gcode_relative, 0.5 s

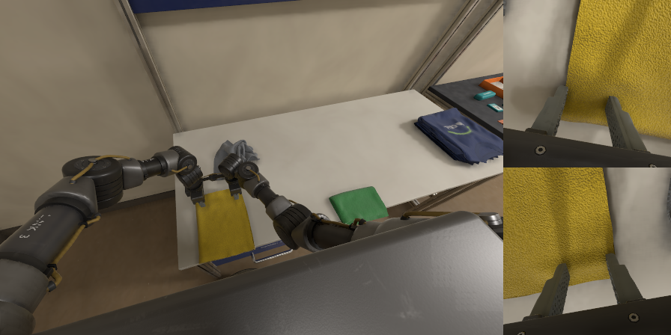R 524 -41 849, 0 0 -100, 100 1 0, 45. L 531 113 838, 0 0 -100, -100 -1 0, 46. Base. Head -14 54. Camera 120 -18 1603, 56 -14 -81, -25 -97 0

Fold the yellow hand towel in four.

T1 G91 G1 X-0.8 Y0.9 Z-11.5
